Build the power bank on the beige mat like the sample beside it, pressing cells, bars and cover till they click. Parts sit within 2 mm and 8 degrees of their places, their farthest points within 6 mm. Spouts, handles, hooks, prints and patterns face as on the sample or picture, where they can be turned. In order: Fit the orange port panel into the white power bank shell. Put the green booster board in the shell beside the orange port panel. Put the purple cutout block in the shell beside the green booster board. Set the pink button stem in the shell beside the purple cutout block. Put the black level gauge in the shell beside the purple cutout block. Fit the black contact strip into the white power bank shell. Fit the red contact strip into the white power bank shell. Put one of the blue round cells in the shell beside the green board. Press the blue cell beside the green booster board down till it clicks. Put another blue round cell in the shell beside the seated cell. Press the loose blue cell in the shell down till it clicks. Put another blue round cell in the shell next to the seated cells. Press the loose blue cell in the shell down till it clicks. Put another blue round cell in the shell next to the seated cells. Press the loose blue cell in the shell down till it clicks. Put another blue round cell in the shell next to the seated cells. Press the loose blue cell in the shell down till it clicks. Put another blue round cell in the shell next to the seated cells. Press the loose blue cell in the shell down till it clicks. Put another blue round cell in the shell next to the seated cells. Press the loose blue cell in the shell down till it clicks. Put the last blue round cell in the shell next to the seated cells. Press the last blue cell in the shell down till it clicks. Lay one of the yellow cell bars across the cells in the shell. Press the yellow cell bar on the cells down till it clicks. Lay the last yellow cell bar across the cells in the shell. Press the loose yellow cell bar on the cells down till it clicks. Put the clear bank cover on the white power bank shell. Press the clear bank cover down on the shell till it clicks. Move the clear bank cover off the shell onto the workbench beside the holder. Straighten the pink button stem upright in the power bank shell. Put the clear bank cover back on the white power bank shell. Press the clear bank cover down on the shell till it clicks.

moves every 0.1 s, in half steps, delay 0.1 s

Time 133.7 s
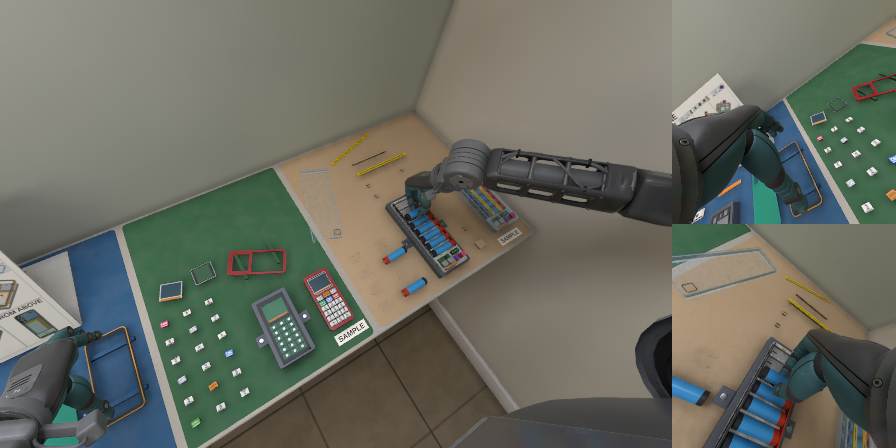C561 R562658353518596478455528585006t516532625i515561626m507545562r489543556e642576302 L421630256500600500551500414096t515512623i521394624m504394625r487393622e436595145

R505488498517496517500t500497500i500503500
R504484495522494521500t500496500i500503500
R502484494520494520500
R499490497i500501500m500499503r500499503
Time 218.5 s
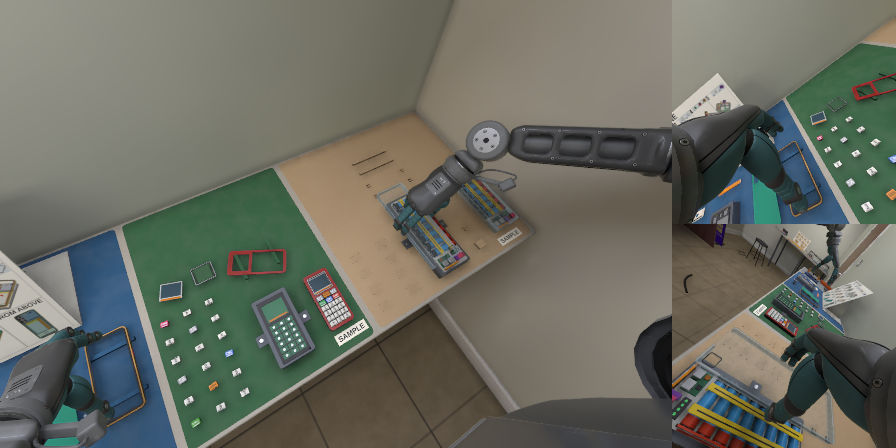C561 R548647335497600502415498447072t515502625i524589625m506589625r490543556e642564309 L421630256500600500551500414096t515512623i521394624m504394625r487393622e436595145

R425566478e451572518
R456574486
R481562495
R497538497
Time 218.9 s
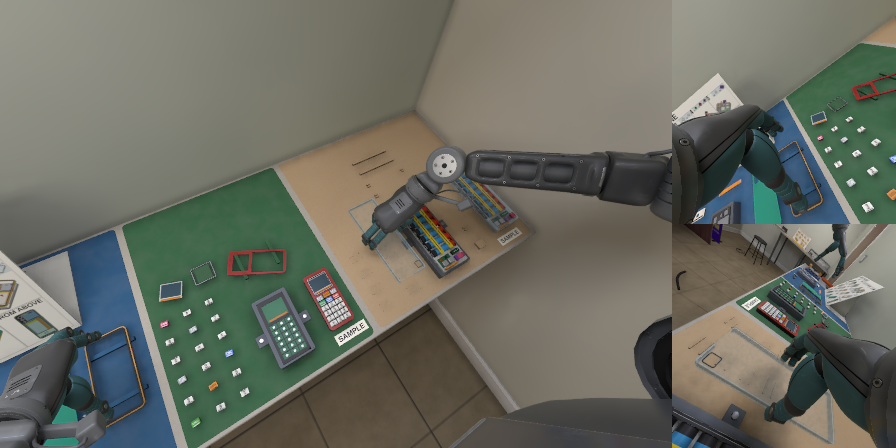C561 R539662333497600502415498447072t515502625i524589625m506589625r490543556e634577312 L421630256500600500551500414096t515512623i521394624m504394625r487393622e436595145

hold
hold
R501498503
hold
R499504502
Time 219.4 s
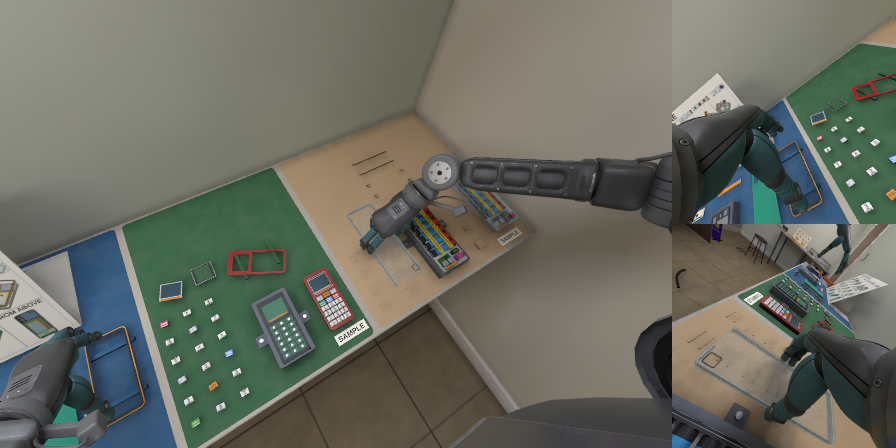C561 R539662333497600502415498447072t515502625i524589625m506589625r490543556e633577311 L421630256500600500551500414096t515512623i521394624m504394625r487393622e436595145

R499508502
R500508500
R500506500
R500504500
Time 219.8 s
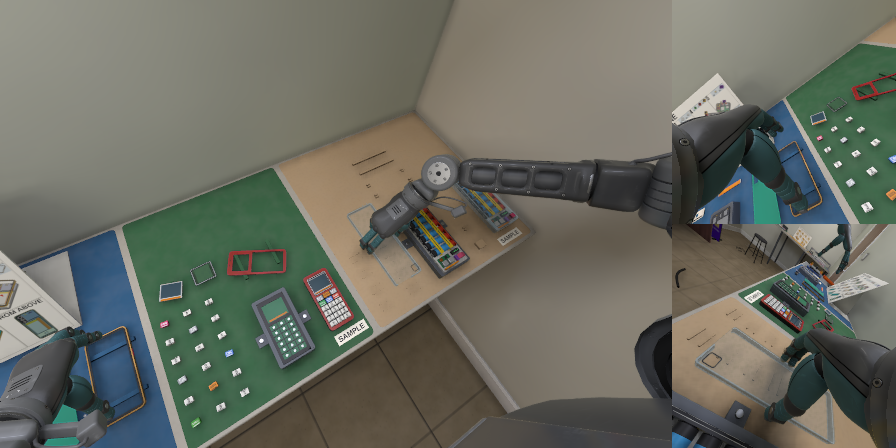C561 R539664333497600502415498447072t515502625i524589625m506589625r490543556e633578311 L421630256500600500551500414096t515512623i521394624m504394625r487393622e436595145

hold
hold
R500500500t501511500i500495500m500494499
Rt500504500i500498500m500498500
Rt500499500i500501500m500501500
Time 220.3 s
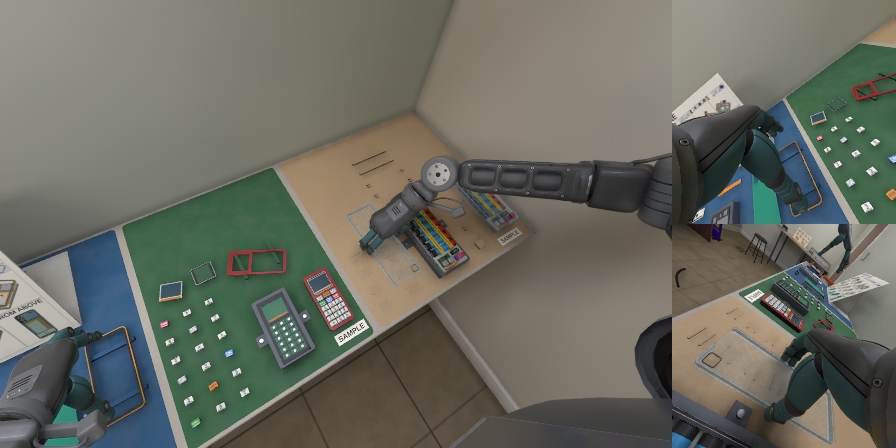C561 R539664333497600502415498447073t516502624i524589625m506589625r490543556e633578311 L421630256500600500551500414096t515512623i521394624m504394625r487393622e436595145

Rt500497500i500503500m500504500
R500500500t500495500i500505500m500505500
Rt500495500i500507500m500507500r500498504
Rt500498500i500505500m500505500r500497506
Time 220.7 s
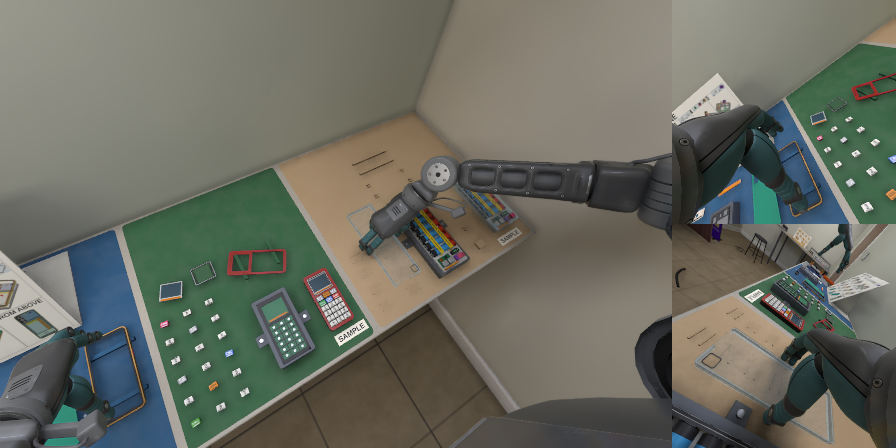C561 R539664333497600502415498447083t515496624i524595625m506595625r490542557e633578311 L421630256500600500551500414096t515512623i521394624m504394625r487393622e436595145

Rm500502500r500498508
hold
Rr500500504
hold
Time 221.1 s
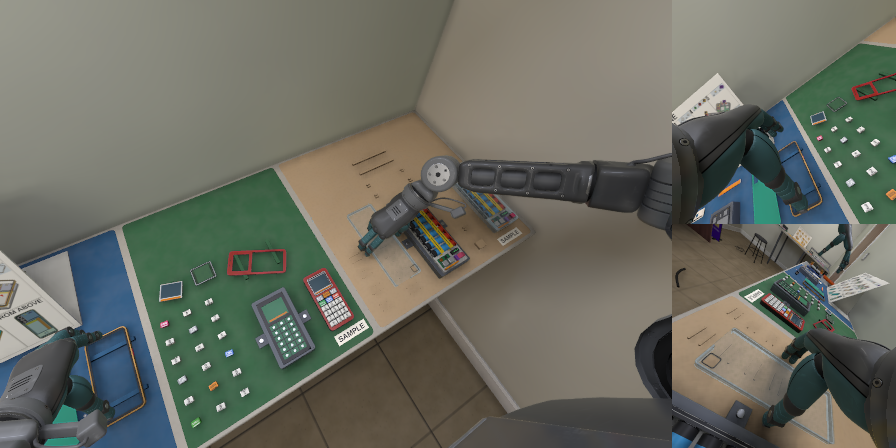C561 R539664333497600502415498447085t515496624i524597625m506597625r490540565e633578311 L421630256500600500551500414096t515512623i521394624m504394625r487393622e436595145

R500496500
R500490500
R500482500
R500478500
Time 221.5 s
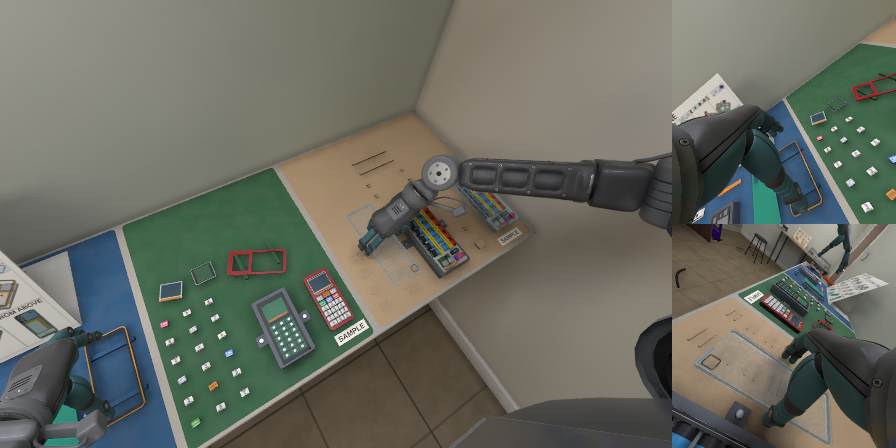C561 R539662333497600502415498447085t515496624i524597625m506597625r490540566e633577311 L421630256500600500551500414096t515512623i521394624m504394625r487393622e436595145

R500484500
hold
hold
hold
R500496500
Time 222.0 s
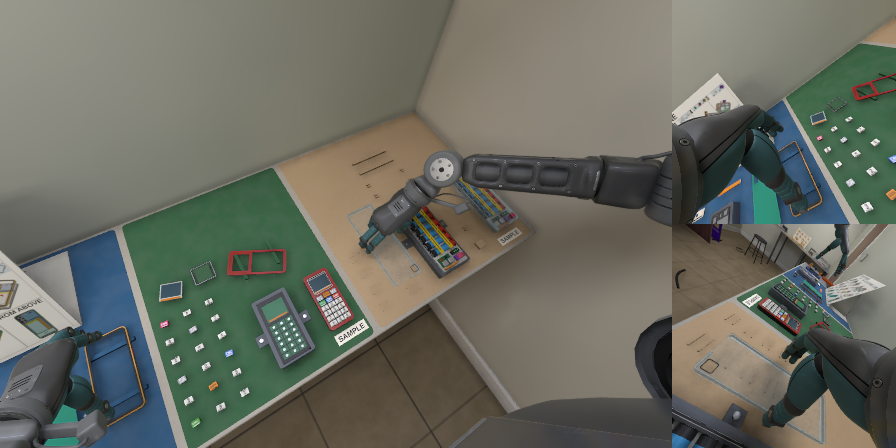C561 R539660333497600502415498447085t515496624i524597625m506597625r490540566e634576311 L421630256500600500551500414096t515512623i521394624m504394625r487393622e436595145

R500492500
R500492500
hold
hold
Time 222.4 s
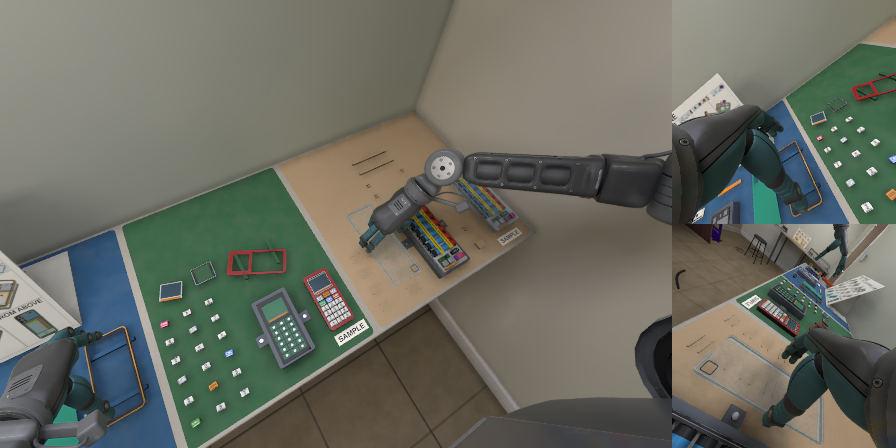C561 R539659333497600502415498447085t515496624i524597625m506597625r490540566e634576311 L421630256500600500551500414096t515512623i521394624m504394625r487393622e436595145

hold
Ri499500500m500499500
Rt499498500i497503500m499488499
Rt500495500i495506500m498460483
Rt500493499i493507499m499453464
Rt500494499i494505499m501464453
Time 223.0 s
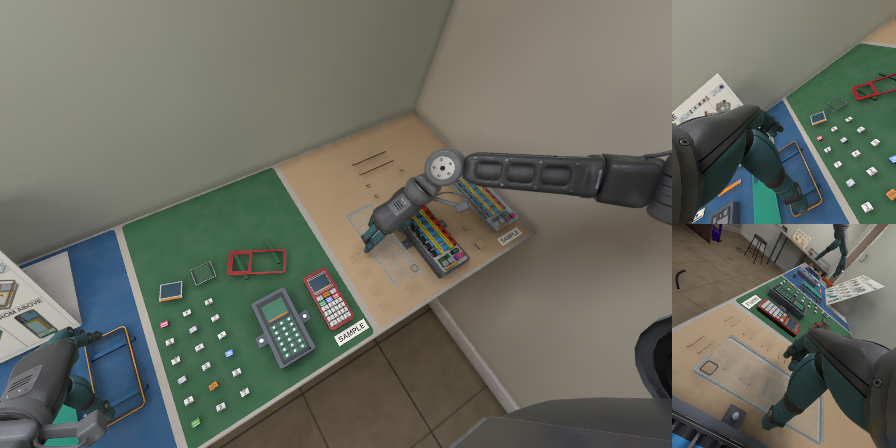C561 R539659333497600502415498447075t515492624i519603625m505559608r490540566e634576311 L421630256500600500551500414096t515512623i521394624m504394625r487393622e436595145

Rt500496499
Rm501496485
Rm500499496
hold
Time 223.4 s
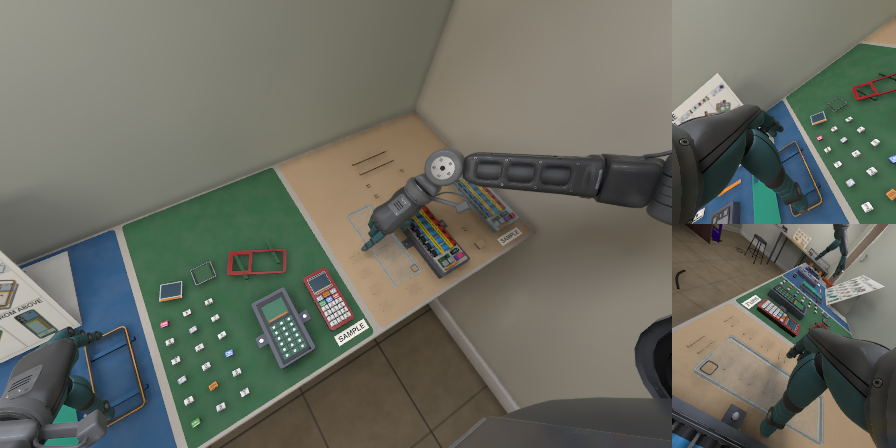C561 R539659333497600502415498447071t515488623i515604624m506544575r490540566e634576311 L421630256500600500551500414096t515512623i521394624m504394625r487393622e436595145

R500494500502506501500t500512501i500488501
R503484499503516503500
R511474500507524505500t500514501i500487501
R520468497511532506500t500512500i500489500
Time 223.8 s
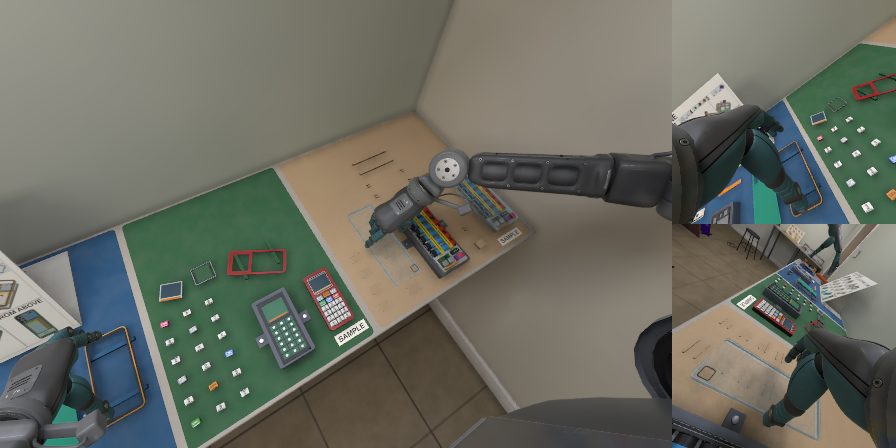C561 R540656333495600505410498456053t515500624i515592626m506544575r490540566e638572310 L421630256500600500551500414096t515512623i521394624m504394625r487393622e436595145

R528470493512538507500t500513500i500489500
R536476490513540505500t500512500i500490500
R537484488513536505500t500511500i500489500
R531490490511530504500t500510500i500488500
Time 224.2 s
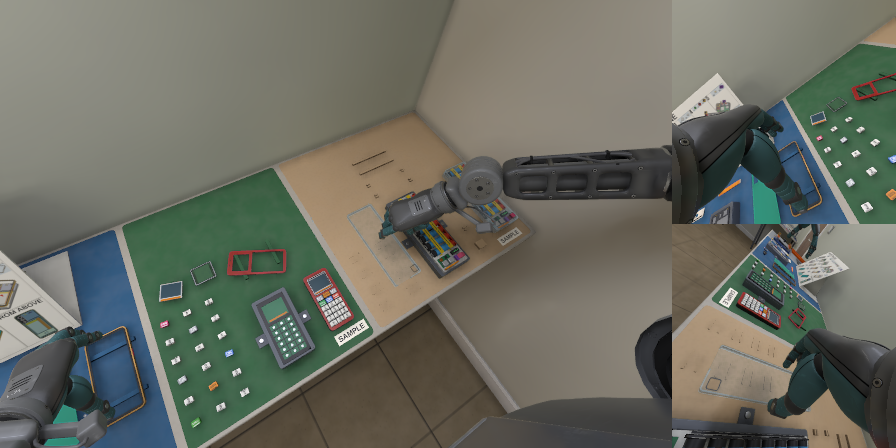C561 R548650331494598518401497485029t515516624i515576626m506544575r490540566e647557306 L421630256500600500551500414096t515512623i521394624m504394625r487393622e436595145

R529496492507526503500t500509500i500487500
R527498491506524502500t500509500i500494500
R524500492506522502500t500509500i500494500
R522500491506520500500t500503499i500494498m500500499
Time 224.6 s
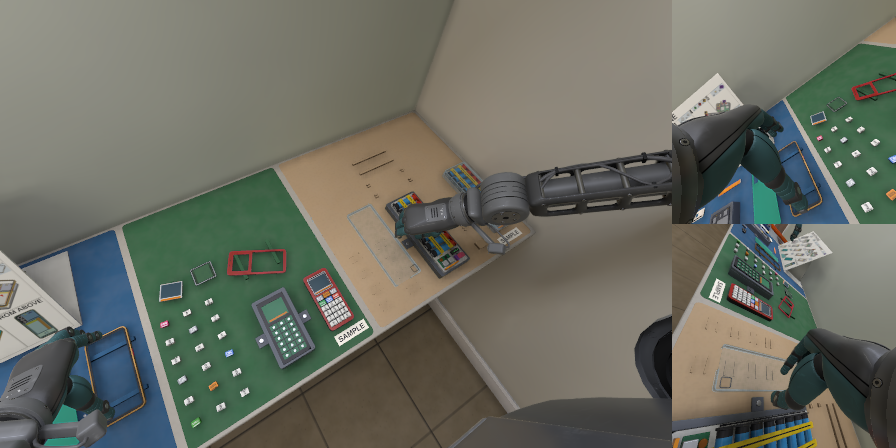C561 R553650330496597523400496501015t515526625i515567626m506544575r490540566e649550304 L421630256500600500551500414096t515512623i521394624m504394625r487393622e436595145

R522500491507520498500t500504500i500497500m501500500
R524502492509522499500t500503499i500495499m500500499
R531502492511528500500m500500497r500500498
R537502492511534498500t500501500i500501500m499500500r500500501
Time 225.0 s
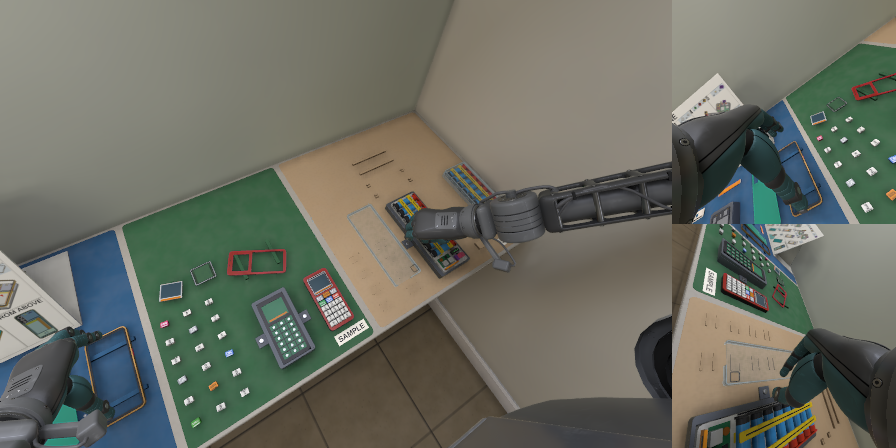C561 R559650328501595530402496518007t515530624i516561625m506544573r490540565e650546303 L421630256500600500551500414096t515512623i521394624m504394625r487393622e436595145

R540500491513538499500m500500501r500500501
R540500489516540497500t500499501
R542500490517540496500
R541500492515540495500i499501500
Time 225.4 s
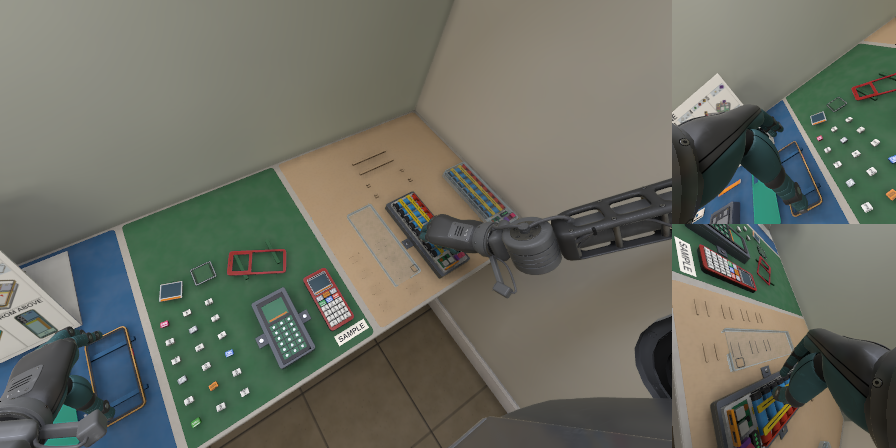C561 R569650327514591539412493548010t515529625i516564625m506544574r490540566e651545302 L421630256500600500551500414096t515512623i521394624m504394625r487393622e436595145

R541500492514540492500
R542502490514542492500
R542502490512542492500
R541502492511540489500
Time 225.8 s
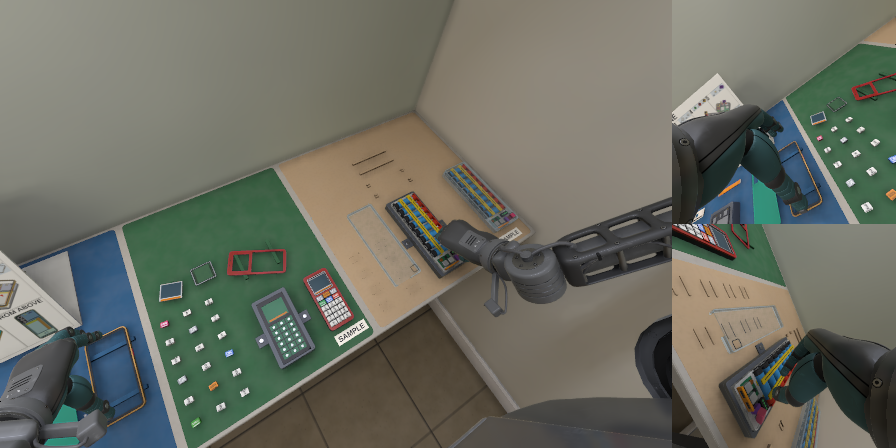C561 R579650325530587539430492571010t515529625i515564625m506544574r490540566e651550301 L421630256500600500551500414096t515512623i521394624m504394625r487393622e436595145

R536504494511536489500
R530510494510530491500
R520514497507524492500
R511516500505520493500
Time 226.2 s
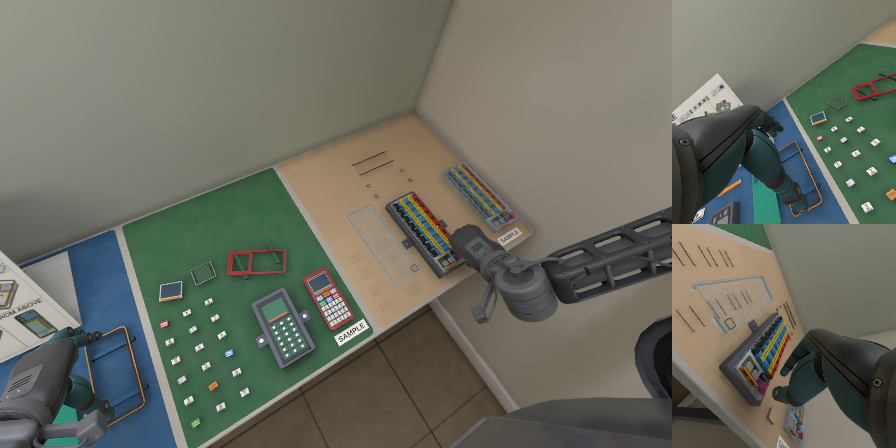C561 R585652323543583537445491583010t515529625i515564625m506544574r490540566e650558301 L421630256500600500551500414096t515512623i521394624m504394625r487393622e436595145

R502512501504512495500
R500504500501504498500
hold
hold
